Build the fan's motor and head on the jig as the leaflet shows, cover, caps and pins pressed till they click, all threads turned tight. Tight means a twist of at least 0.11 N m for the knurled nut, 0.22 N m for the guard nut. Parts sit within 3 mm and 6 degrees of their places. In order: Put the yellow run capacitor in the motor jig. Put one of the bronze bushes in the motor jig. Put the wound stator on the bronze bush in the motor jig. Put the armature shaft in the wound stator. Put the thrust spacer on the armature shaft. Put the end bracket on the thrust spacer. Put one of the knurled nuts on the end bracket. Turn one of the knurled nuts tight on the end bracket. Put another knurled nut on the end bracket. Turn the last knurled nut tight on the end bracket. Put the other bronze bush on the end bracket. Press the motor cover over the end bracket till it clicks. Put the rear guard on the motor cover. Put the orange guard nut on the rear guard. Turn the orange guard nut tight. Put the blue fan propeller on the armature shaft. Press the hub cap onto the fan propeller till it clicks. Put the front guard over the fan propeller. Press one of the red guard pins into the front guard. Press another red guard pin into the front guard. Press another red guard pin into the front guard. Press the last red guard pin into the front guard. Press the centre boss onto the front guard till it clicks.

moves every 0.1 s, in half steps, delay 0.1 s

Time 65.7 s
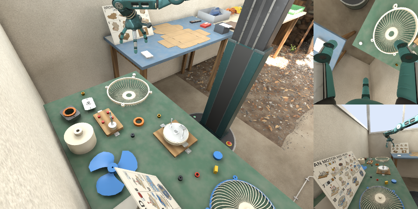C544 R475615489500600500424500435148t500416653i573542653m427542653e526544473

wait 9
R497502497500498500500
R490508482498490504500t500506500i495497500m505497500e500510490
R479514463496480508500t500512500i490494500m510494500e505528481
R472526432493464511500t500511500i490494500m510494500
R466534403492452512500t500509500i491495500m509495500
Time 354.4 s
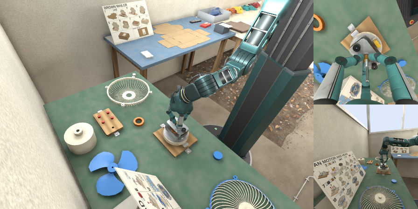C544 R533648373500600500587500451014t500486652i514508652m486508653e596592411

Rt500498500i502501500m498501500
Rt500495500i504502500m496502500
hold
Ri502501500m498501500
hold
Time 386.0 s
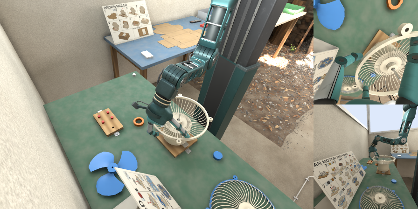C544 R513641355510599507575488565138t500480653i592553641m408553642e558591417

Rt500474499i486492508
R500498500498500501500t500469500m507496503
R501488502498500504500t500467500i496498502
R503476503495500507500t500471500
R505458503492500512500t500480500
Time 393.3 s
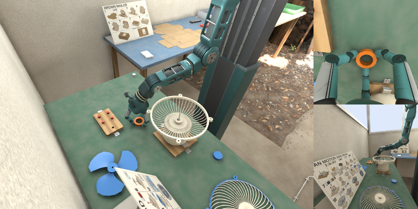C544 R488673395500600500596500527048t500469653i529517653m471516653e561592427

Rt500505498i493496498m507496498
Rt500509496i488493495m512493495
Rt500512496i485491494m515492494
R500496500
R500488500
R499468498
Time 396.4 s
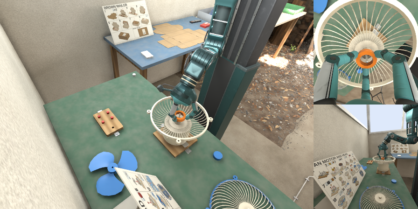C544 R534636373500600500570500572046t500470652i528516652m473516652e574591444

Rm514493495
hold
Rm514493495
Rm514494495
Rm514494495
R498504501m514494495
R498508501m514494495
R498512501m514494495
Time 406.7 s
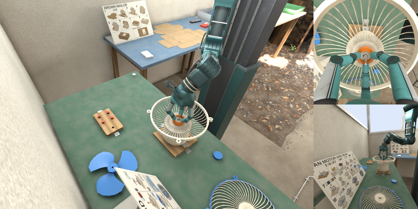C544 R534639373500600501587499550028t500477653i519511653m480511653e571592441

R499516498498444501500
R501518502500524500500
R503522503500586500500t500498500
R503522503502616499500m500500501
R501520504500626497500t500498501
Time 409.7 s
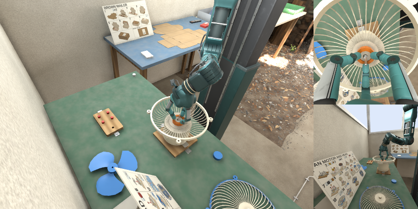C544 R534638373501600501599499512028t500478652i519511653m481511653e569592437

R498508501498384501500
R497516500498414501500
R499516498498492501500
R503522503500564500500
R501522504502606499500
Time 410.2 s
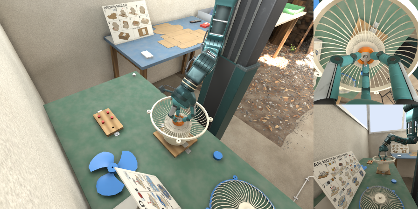C544 R534639373500600499588501548027t500478652i519511652m481511652e572591443

R500522503502624499500
R500516503504630499500m499501501
R498508501504624499500
R498500501504548499500t500499501
R500494500502454499500i502501501
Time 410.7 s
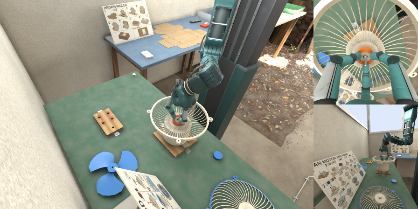C544 R534639373500600500592500461026t500478652i518511652m481511652e567592429

R498492501500394500500i502501501m498501501
R500494503498378501500i501500500
R500502503498380501500m500500499
R500510500498386501500
R499516498
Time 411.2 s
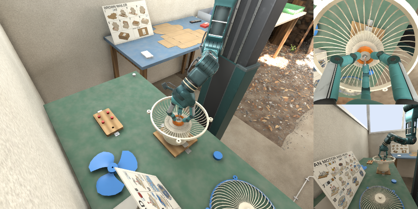C544 R534639373501600501583499556028t500478653i520511653m480511652e573591443

R500518500498516501500
R503522503500582500500
R501522502502612499500i500500501m500500501
R501520502503626497500
R500514500503630497500
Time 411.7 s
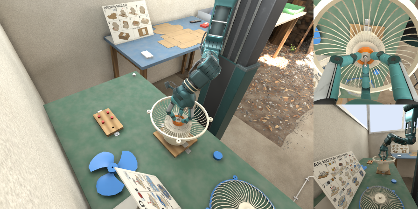C544 R534640373500600499599500490027t500479652i519511652m481511652e569592436

R498506501502608499500t500498501
R497498500502520499500
R497492500502432499500m499501501
R500492503500386500500i501500501
R500496503498378501500
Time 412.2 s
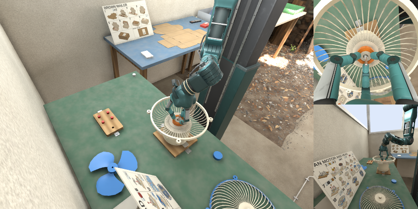C544 R534639373501600500600499504029t500477653i520511653m480511653e569592436

R500506503498382501500t500501500i500500499
R499512498498392501500
R499516498498460501500
R500520503500540500500
R501522504503594500500
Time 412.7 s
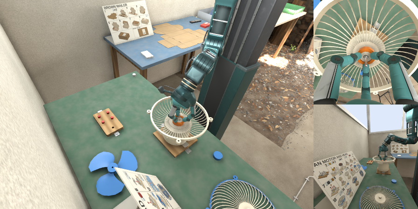C544 R534639373500600499585500553027t500479652i519511652m481511652e573591443

R501522504503618500500i500500501m499500500
R501520504504628499500t500499501
R501516504503630497500t500498501m499501501
R500514503503606497500
R501512504503560497500i501501502
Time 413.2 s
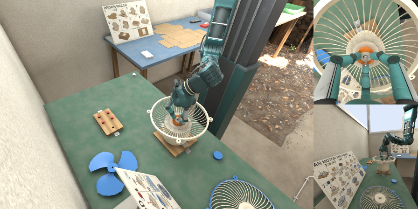C544 R534640373499600499590500456026t500478652i518511652m481511652e567592428

hold
Ri502501502
hold
R501508502503480500500
R500498500503434500500i503502502m499501501
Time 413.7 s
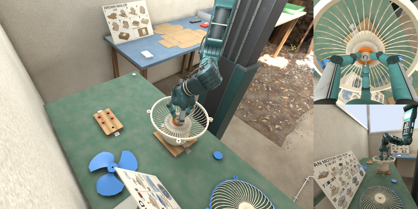C544 R534640373500600500588500453026t500478652i518510652m481511652e567592427

R498492501502394499500i504502502
R498492501500376500500
R498498501498376501500i500500499m501500500
R498508501498384501500t500501500
R498514501497408503500
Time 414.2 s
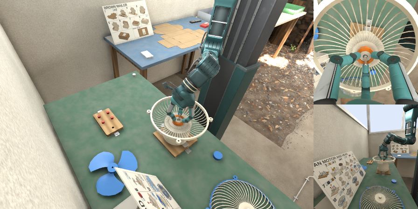C544 R534639373501600501587499550029t500477653i520512653m480511653e572591442

R500516500498484501500
R503522503500560500500
R501524504502604499500
R501522504502622499500
R500518503503628497500i500500501
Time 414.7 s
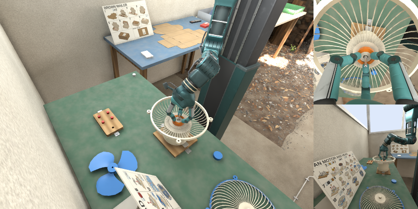C544 R534640373499600498599501510027t500478652i519511652m481511652e570592438

R500510500503626497500m499501500
R500502500503558497500
R500494500503464500500i500500501
R500492500502398499500t500499500
R500494503500378500500
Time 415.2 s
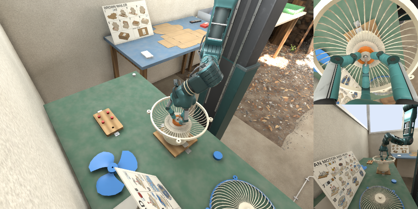C544 R534639373501600501600499506028t500477653i519511653m480511652e569592434

R500502503498378501500
R498510501498384501500
R497514500498428501500t500501500
R498518501498510501500
R501522502500576500500
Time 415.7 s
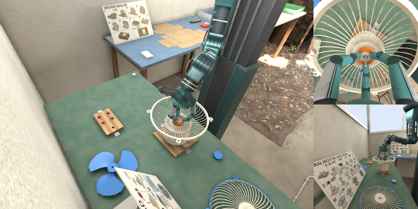C544 R534640373500600500581500559027t500478652i518511652m480511652e573591444

R501522502502612499500i501501501m500500501
R501520502502624499500t500499501i502501501
R500514500502630499500
R499508498502614499500
R499500498502530499500m500500501
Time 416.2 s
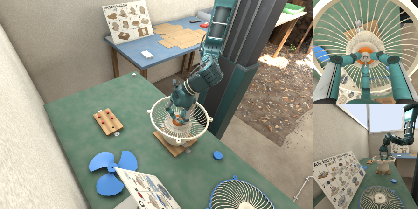C544 R534640373500600499593500463027t500478652i518511652m481511652e567592430

R499494498502438499500m500500501
R498492501502386499500i502501501m500500501
R498494504500376500500i500500501
R500504503498382501500i499500500
R500512500498390501500m500500499
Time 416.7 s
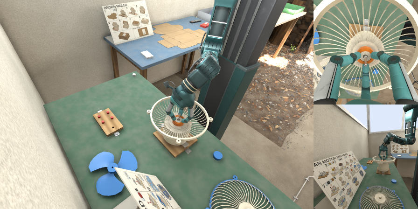C544 R534639373501600501590499543029t500477653i520512653m481511653e571592441

R499516498498452501500
R500520503498534501500
R500524503500590500500t500499500
R500522503502616499500
R498520501503626497500m499501501
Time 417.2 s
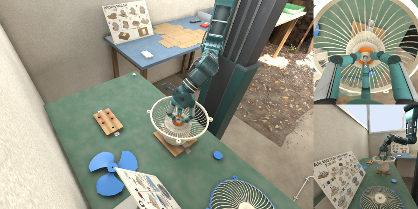C544 R534640373500600499598501519027t500478652i519511651m481511652e570592439

R499512498503630497500
R497504500502592499500
R497498500503500500500t500499501
R497492500500420500500m498501501
R500492503500382500500i500500501
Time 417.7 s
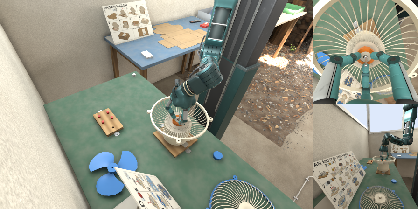C544 R534639373501600500599499486028t500477652i519511653m481511653e568592433

R500498503498378501500
R498508501498382501500i500500499m501500500
R499514498498402501500i500500499
R499516498498476501500
R501522502500554500500
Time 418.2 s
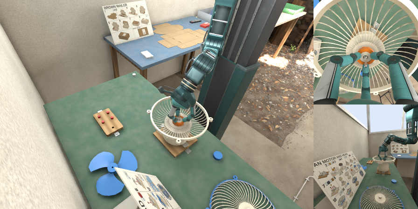C544 R534640373500600500578500562027t500478652i519511652m481511652e573591444

R503522503502602499500
R501522504502620499500
R500520503503628497500i501500502
R501516502504630499500
R500514503504598499500m499501501
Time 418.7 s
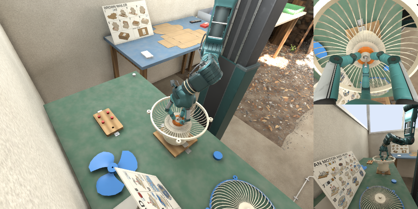C544 R534640373500600499595500468027t500478652i518511652m481511652e567592431

R500514503504550499500
R500514503502516499500t500500501i502501502
Rm498501501
hold
R500508500502472499500t500499501i503502502m498501501
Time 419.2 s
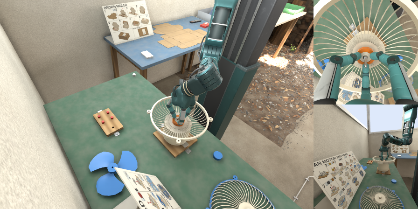C544 R534640373500600499586500449026t500478652i518510652m481511652e566592427

R500498500502422499500
R499494498502388499500
R498494501500376500500t500499501
R498500501498378501500i500500499m501500500
R500508503497384503500t500501500i499499499
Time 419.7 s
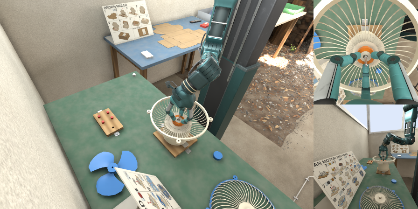C544 R534639373501600501593499536030t500477653i521512654m480512653e571592440

R498514501497422503500t500501499
R501518502498500501500
R501524502502570499500
R501524502502610499500
R501522502502624499500
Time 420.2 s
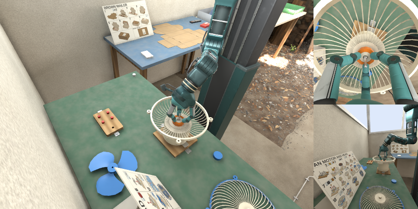C544 R534640373500600499596501527027t500478652i519511652m481511652e571592440

R500516500503628497500
R497510500503620497500
R499502498503540500500
R500494500503446500500
R498492501500390500500
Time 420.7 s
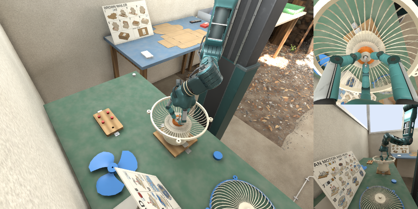C544 R534640373500600500597500477027t500478652i519511653m481511653e568593432

R498494504500376500500
R500504503498380501500
R500512500498386501500
R499516498498444501500
R498520501498526501500
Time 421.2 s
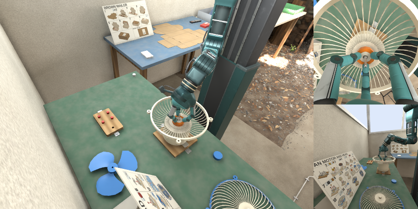C544 R534640373500600500577500564027t500478652i519511652m481511652e573591444

R500524503500586500500
R500524503502614499500
R500520503503626497500t500499501m499501501
R498514501503630497500
R500506500503602500500t500498501
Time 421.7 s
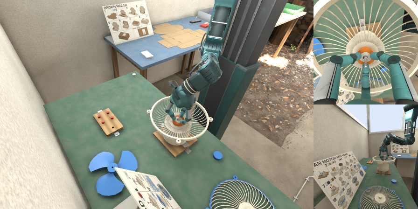C544 R534640373500600499594499467027t500479652i519511652m481511652e568592432

R499498498503512500500m498501501
R499494498502424499500t500498501
R500494503500382500500
R498496504498378501500m500500499
R500506503498382501500t500501500m501500500
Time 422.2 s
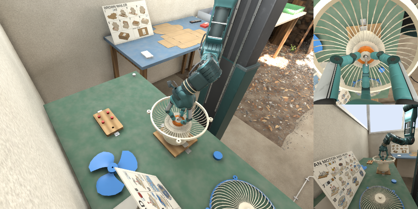C544 R534639373501600501596499527029t500477653i520511653m480512653e570592439

R497512500498396501500
R499516498498468501500
R501522502500548500500
R503524503502598499500t500499500
R501524502502618499500
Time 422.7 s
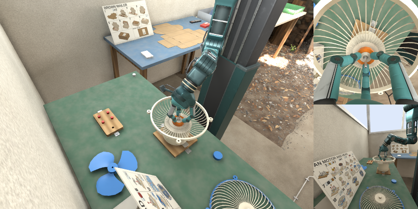C544 R534640373500600499594500535027t500478652i519511652m481511652e571591441

R501520502502628499500
R500512500504630499500t500499501
R499504498504578499500
R499496498503480500500
R498494501500406500500
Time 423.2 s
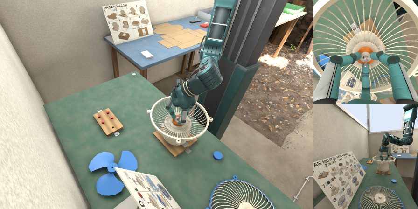C544 R534640372500600500598500480028t500477653i519511653m481511653e567593430

R500494503500378500500
R500498503500380500500
R498508501498386501500
R497514500497414503500
R500518500498492501500
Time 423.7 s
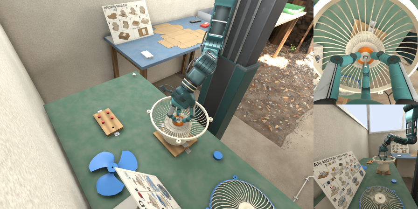C544 R534640373500600500577500564027t500478652i519511652m481511652e573591444

R501524502500564500500
R501524504502606499500
R500524503503622497500
R500520503503628497500
R501516502503628497500
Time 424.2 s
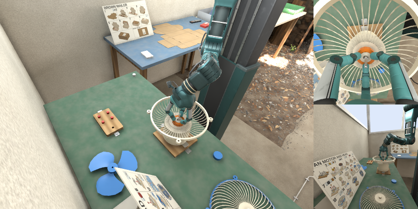C544 R534640373500600499599500485027t500478652i519511652m481511652e568592434

R501516502504590499500
R501514502504542499500t500500501m499501501
Ri501501502
hold
R500514503502500499500i502501502
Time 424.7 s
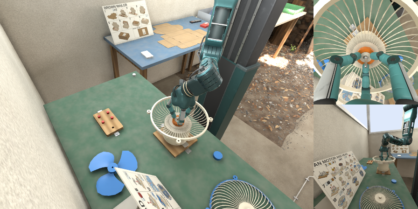C544 R534640373499600500586500449027t500478652i518511652m481511652e566592427

R500506500502462499500m498501501
R500496500502414499500
R500494500500382500500
R498494501500376500500
R498502501498380501500i500500499m501500500
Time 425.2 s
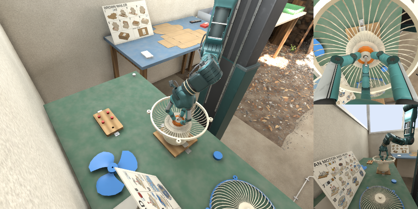C544 R534639373501600501598499519029t500478653i520512654m480512653e570592438

R498510501497386500500
R498516501498436501500
R500520503498518501500
R501524504500580500500t500499500
R500524503502612499500t500499500
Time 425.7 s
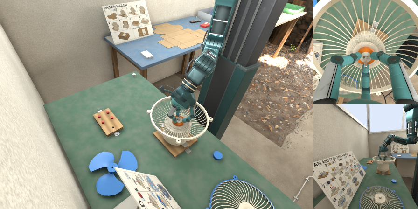C544 R534640373500600499590501543027t500478652i519511652m481511652e572591442

R500522503503626497500i500500501
R500518503504630499500
R500516503504618499500t500499501
R500514503504576499500
hold
